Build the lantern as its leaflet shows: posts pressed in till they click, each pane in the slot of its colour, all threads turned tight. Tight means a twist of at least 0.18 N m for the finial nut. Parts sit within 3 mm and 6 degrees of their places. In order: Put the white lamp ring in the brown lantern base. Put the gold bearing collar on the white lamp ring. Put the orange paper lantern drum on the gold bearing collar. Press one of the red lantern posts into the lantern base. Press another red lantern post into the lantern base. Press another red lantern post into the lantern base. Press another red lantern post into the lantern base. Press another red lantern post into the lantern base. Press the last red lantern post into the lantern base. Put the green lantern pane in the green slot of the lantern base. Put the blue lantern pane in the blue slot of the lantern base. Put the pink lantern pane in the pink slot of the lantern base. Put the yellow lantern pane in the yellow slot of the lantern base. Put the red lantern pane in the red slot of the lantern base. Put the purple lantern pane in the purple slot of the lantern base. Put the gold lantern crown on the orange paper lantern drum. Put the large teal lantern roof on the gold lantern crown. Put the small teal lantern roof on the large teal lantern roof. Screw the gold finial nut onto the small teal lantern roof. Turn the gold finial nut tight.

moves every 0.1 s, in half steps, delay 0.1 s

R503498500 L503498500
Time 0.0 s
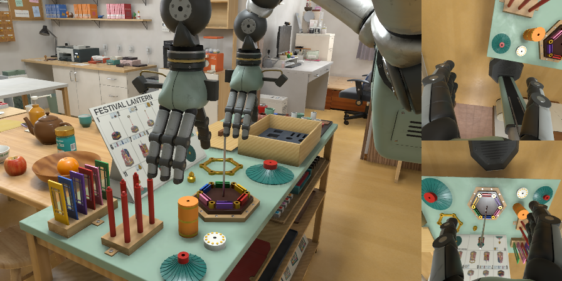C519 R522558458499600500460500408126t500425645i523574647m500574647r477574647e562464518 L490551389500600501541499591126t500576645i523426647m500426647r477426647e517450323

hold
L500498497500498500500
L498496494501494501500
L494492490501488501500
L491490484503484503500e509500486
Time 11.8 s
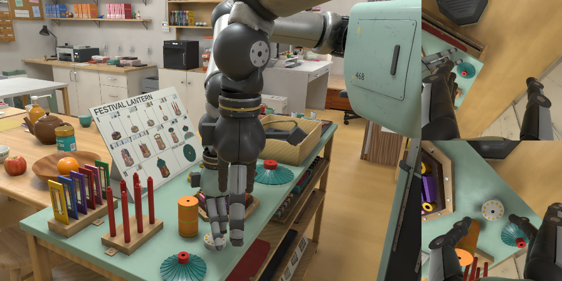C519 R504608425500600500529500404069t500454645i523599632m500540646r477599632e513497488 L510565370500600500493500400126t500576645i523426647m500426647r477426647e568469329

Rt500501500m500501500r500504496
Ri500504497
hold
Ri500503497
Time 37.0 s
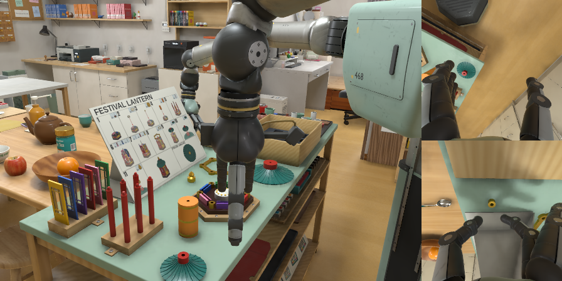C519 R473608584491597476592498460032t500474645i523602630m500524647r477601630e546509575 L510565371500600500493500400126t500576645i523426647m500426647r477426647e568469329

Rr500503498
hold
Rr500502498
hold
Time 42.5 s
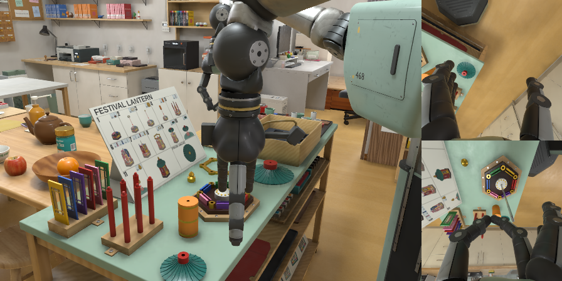C519 R502551480489597477591501459000t500490645i523591638m500505647r477592638e541477564 L510565370500600500493500400126t500576645i523426647m500426647r477426647e567469329

R521496475r500500499
R515498492m500496498
Rr500499500
R502498500
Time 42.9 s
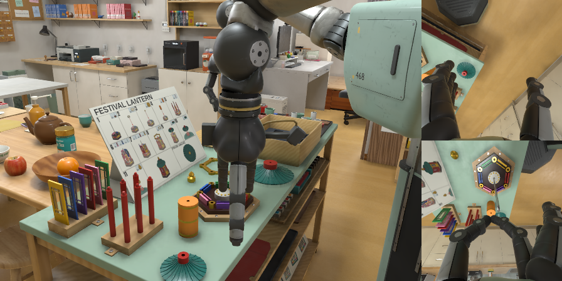C519 R507550473489597477591500459000t500490645i523591638m500504647r477591638e539475560 L510565370500600500493500400126t500576645i523426647m500426647r477426647e568469329

Rr500500501
hold
hold
Rr500500499
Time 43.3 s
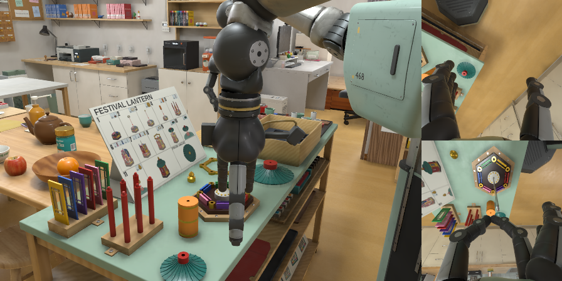C519 R507550473489597476591500459000t500490645i523591638m500505647r477592638e539475560 L510565370500600500493500400126t500576645i523426647m500426647r477426647e567469329

R502500502r500502499
Rr500501499
R502500502r500499500
Rt500502499r500502498
hold
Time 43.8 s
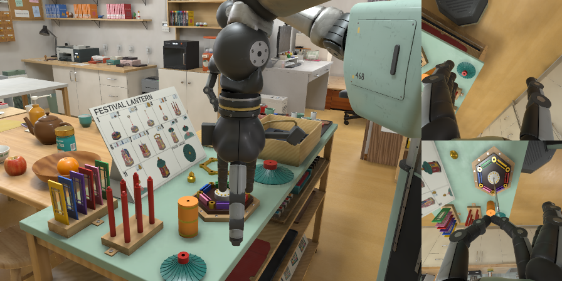C519 R506550473489597476591500459000t500490645i523591638m500505647r477591639e539475560 L510565370500600500493500400126t500576645i523426647m500426647r477426647e567469329

hold
R503498504t500500499i500501500m500499499
R503498510t500493500i500505496m500508500r500507495
R508498525500498502500t500485500i500510493m500518500r500506496
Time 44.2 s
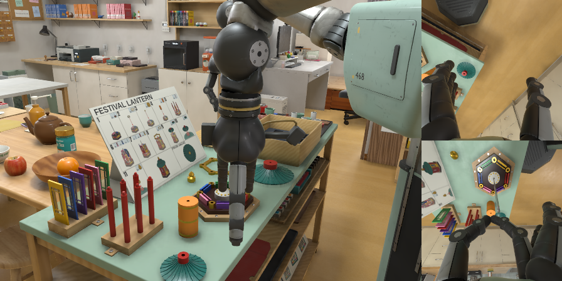C519 R506550474489597476591500459000t500490645i523591638m500505647r477591639e539475561 L510565370500600500493500400126t500576645i523426647m500426647r477426647e567469329

R510498541t500484500i500510492m500520500r500512490
R511500565501496504500m500515500r500508493
R510506585501496506500m500507500
R506520602501496510500t500497500i500503498e570552569
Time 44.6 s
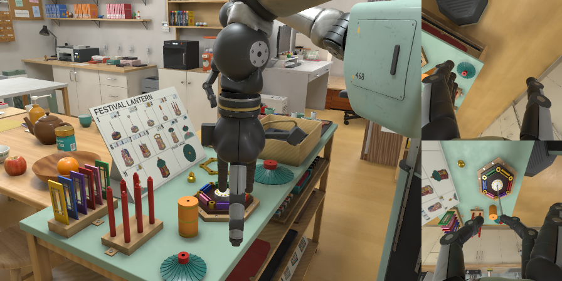C519 R508550485487596476592503461031t500475645i523601631m500524647r477601631e545479568 L510565370500600501493501400126t500576645i523426647m500426647r477426647e568469329

R500536611502496512500t500499500e578566568
R494544612502496514500i500502498e581574559
R489550611504498516500t500501500m500499500
R487552609506498511500
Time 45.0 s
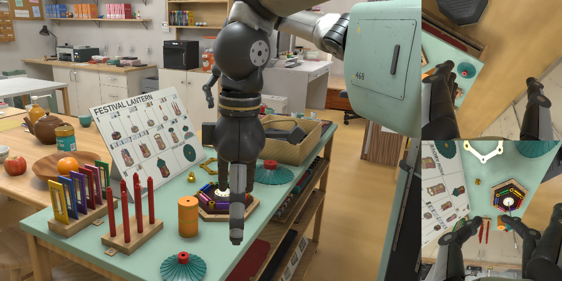C519 R506558509479595476592511464033t500473645i523603629m500525647r477602629e562494583 L510565371500600500493500400126t500576645i523426647m500426647r477426647e567469329

R487554611507498505500
R486552613506498501500
R485552611506498501500
R483552611506500501500
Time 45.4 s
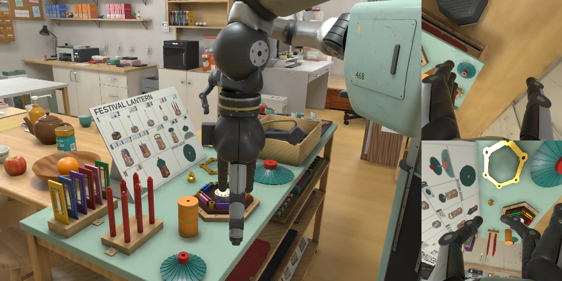C519 R502570534476595479593516466032t500474645i523603629m500524647r477602629e577507590 L510565371500600500493500400126t500576645i523426647m500426647r477426647e567469329

R483550611506500499500
R481550610506498499500
R475552607
R468556605504500499500
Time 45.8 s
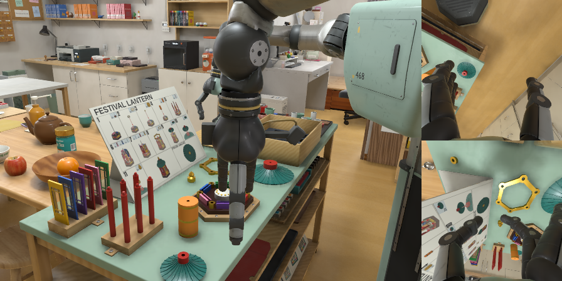C519 R497581556477596482593516467032t500474645i523603629m500524647r477602629e584512591 L510565371500600500493500400126t500576645i523426647m500426647r477426647e567469329

R461558598504500497500
R448560586499502494500
R435556570494504489500
R430552548492510487500
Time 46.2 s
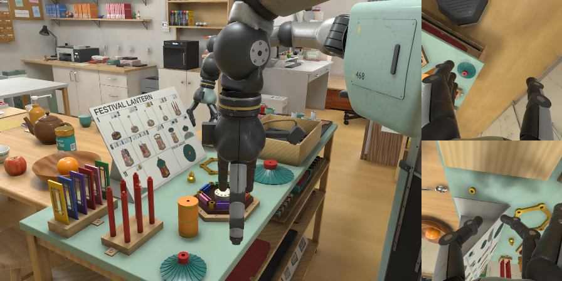C519 R486596579481596481594512467032t500474645i523603629m500524647r477602629e575509589 L510565371500600500493500400126t500576645i523426647m500426647r477426647e567469329

R433550528492512487500
R455544510495510491500
R476534501497508494500
R492520501
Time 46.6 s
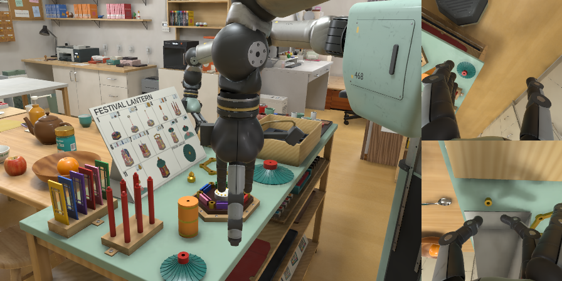C519 R474607584489597476592500460032t500474645i523603629m500524647r477602629e550508578 L510565371500600500493500400126t500576645i523426647m500426647r477426647e567469329

R500508500
R502502498
hold
hold
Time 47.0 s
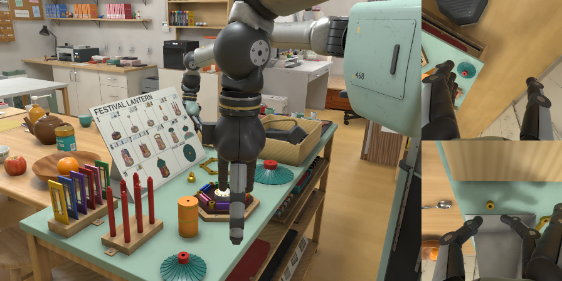C519 R473609585489597476591500459032t500474645i523603629m500524647r477602629e547510576 L510564371500600500493500400126t500576645i523426647m500426647r477426647e568469329

hold
hold
hold
R504496497
hold
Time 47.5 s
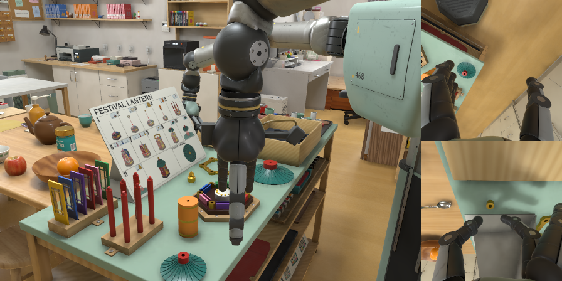C519 R473610584489597476591500459032t500474645i523603629m500524647r477602629e547510576 L510565371500600500493500400126t500576645i523426647m500426647r477426647e568469329

R502496498
R502496498
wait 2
R502508502
R503520504
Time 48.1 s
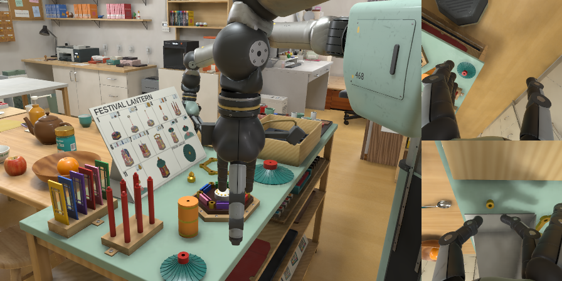C519 R473609584489597476591500459032t500474645i523603629m500524647r477602629e547509576 L510565371500600500493500400126t500576645i523426647m500426647r477426647e567469329

R501530504
R501534504
R502530502
R502520498
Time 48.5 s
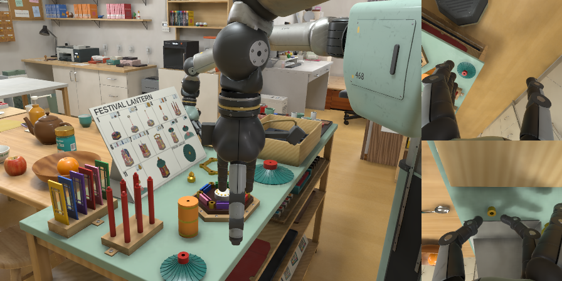C519 R473616586489597476591500459032t500474645i523603629m500524647r477602629e545513574 L510565371500600500493500400126t500576645i523426647m500426647r477426647e567469329

R504508497
R504500499
R504498499
Rt500501500m500498500
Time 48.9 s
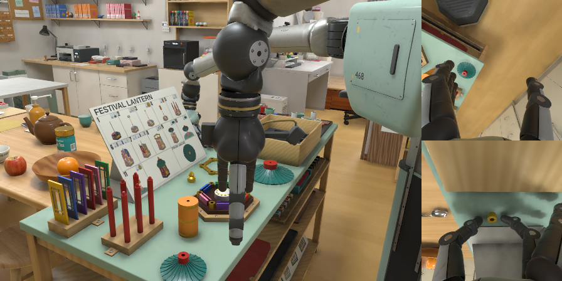C519 R473619585489597476591500459032t500474645i523603629m500524647r477602629e544515573 L510565371500600500493500400126t500576645i523426647m500426647r477426647e568469329

Rt500504500m500495500
hold
Rt500504500m500495500
Rt500504500m500495500
